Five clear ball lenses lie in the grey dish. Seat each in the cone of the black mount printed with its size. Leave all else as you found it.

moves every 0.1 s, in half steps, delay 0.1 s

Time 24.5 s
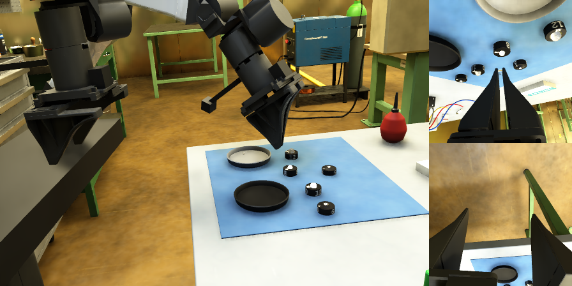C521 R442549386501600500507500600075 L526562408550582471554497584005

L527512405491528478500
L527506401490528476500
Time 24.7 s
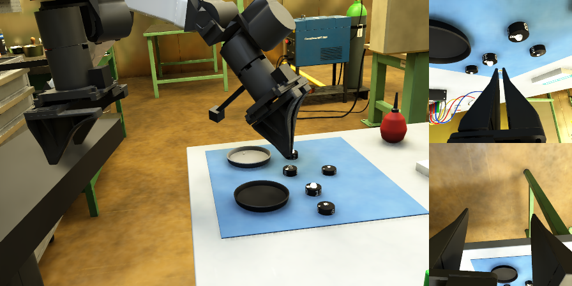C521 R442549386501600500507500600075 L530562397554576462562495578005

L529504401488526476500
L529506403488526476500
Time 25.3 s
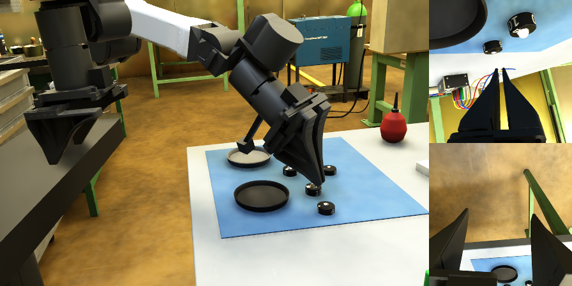C521 R442549386501600500507500600075 L537564375558560445575487565005

hold
hold
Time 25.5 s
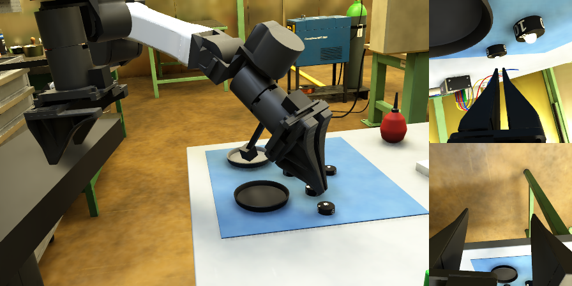C521 R442549386501600500507500600075 L537566374558560444575487564005

L502506488
L502506488498504498500
L502508490
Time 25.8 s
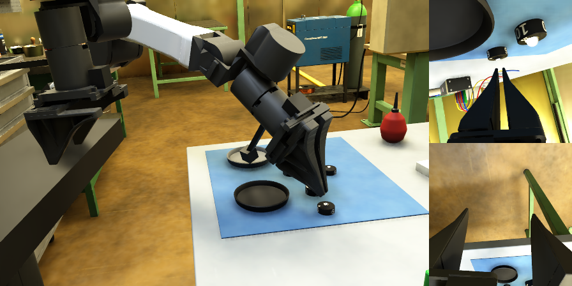C521 R442549386501600500507500600075 L537567374558560444575487564005

L503520492
L503532494500500500500
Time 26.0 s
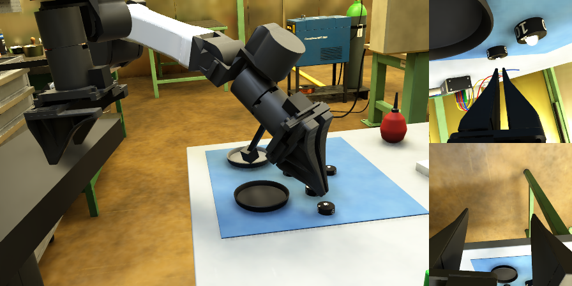C521 R442549386501600500507500600075 L538566374558559444575486564005

L499540494
L500542500501500504500
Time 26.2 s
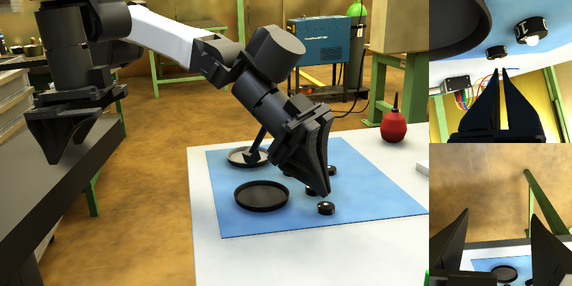C521 R442549386501600500507500600075 L538567373559558444575486564005

L498538502
hold
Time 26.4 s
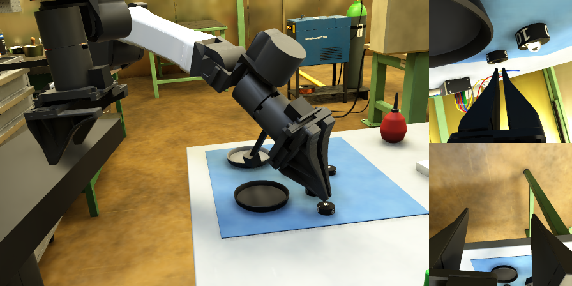C521 R442549386501600500507500600075 L538569373559558444575486564005

hold
L496528501
L495530503503500505500
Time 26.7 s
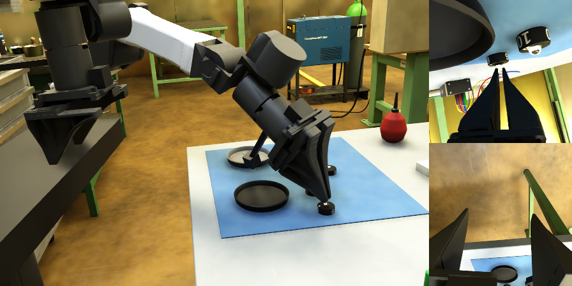C521 R442549386501600500507500600075 L538569373559558444575486564005

hold
hold
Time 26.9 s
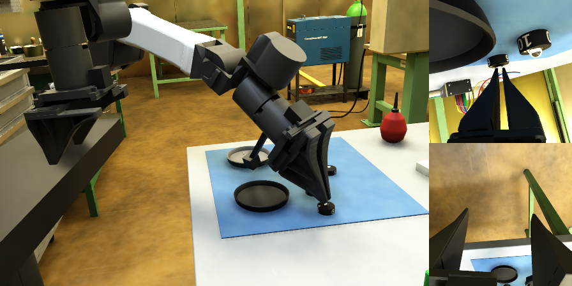C521 R442549386501600500507500600075 L538569373559559444575486564005

L495524503503500505510
L495526503503500505504
hold
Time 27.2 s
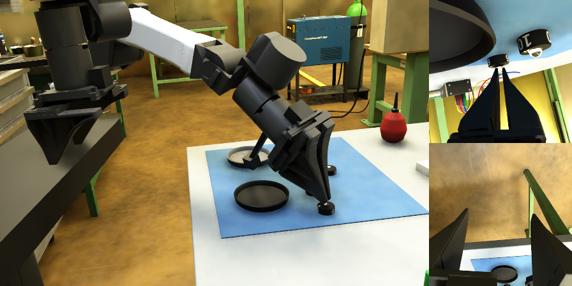C521 R442549386501600500507500600075 L538569373559559444575486564007

hold
hold
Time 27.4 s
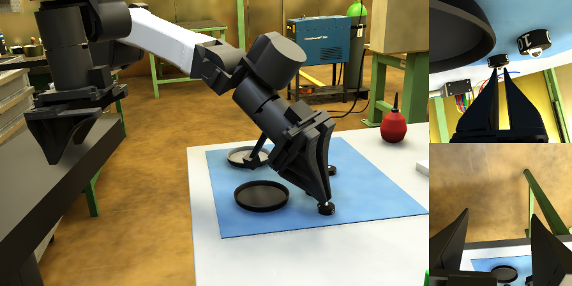C521 R442549386501600500507500600075 L538569373558559444575486564008

hold
L497482506502498502505
L496446514500494502500
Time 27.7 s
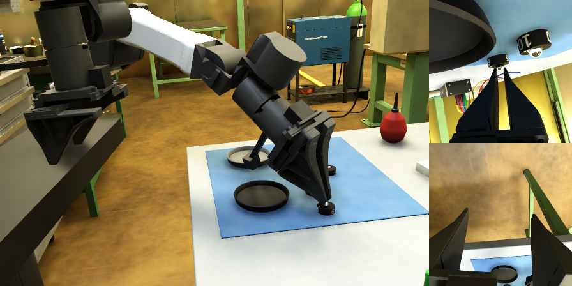C521 R442549386501600500507500600075 L538569373559559444575486564008

L481442542504488511500
L467446570507482517500
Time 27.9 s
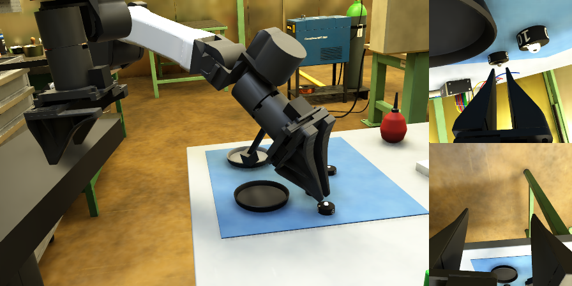C521 R442549386501600500507500600075 L537567375558561446574488566013

L464450588507478519500
L468454592507476517500
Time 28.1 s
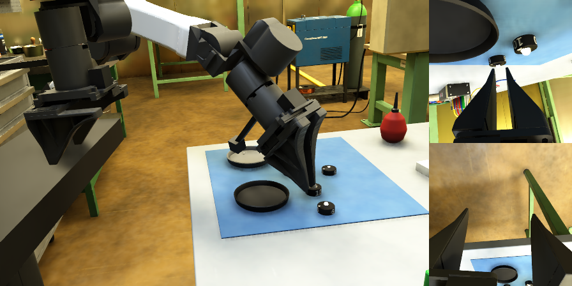C521 R442549386501600500507500600075 L533566382555568452571491569013

L468466592509476520500
L464482592511476522500
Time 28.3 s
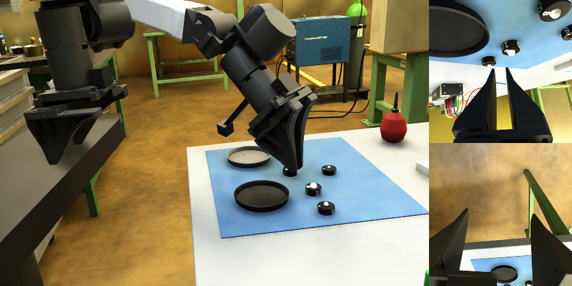C521 R442549386501600500507500600075 L530562391555572457567493574013

L459494595510476524500
L457498597512476524500
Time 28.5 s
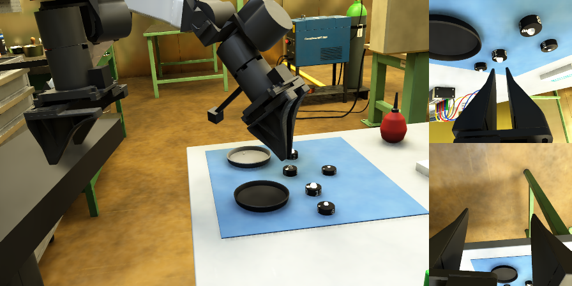C521 R442549386501600500507500600075 L527561399552577464561496579013

L457496595512476524500
L460494591511476522500
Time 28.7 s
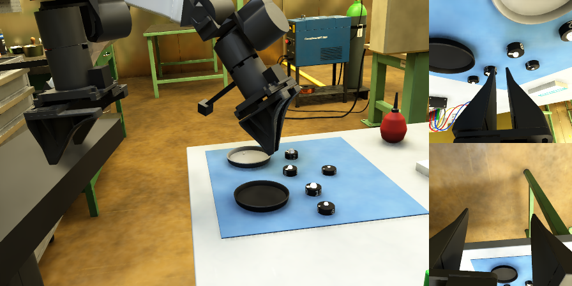C521 R442549386501600500507500600075 L523562408547583471556497583013

L460494591509476522500
L462496589509478520500
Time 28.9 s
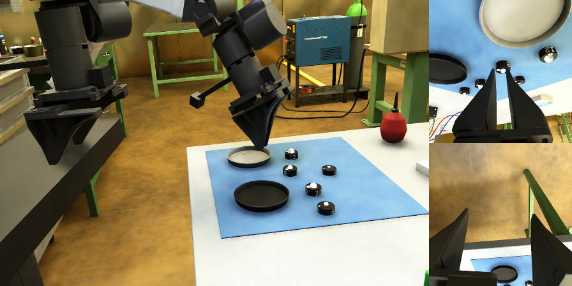C521 R442549386501600500507500600075 L519563416542588477550499587013

L465502580509482518500
L470506564508484513500
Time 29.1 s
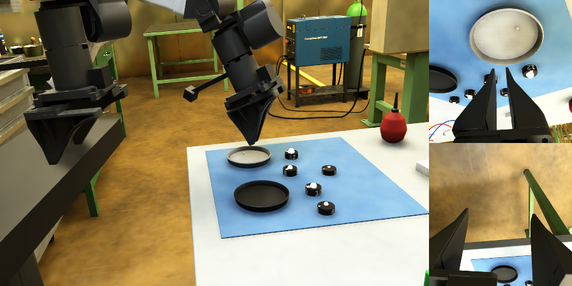C521 R442549386501600500507500600075 L516564424538591482544500590013

L479510541
L490510523504492503500
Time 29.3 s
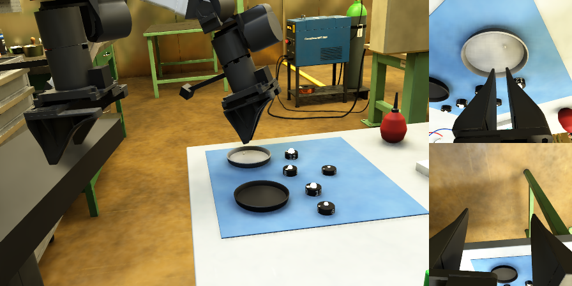C521 R442549386501600500507500600075 L514566429534593485540500592013

L498504512
hold
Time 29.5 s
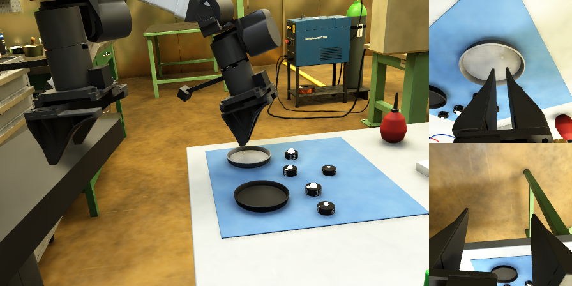C521 R442549386501600500507500600075 L513568430533593487539499592013

L503494507500498498500
L503494507
L503496507
L503512507504498501500
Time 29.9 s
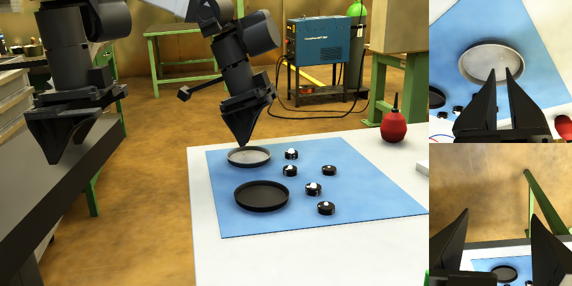C521 R442549386501600500507500600075 L513568430533593487539499592013

L503530507506498503500
L501542506505498505500
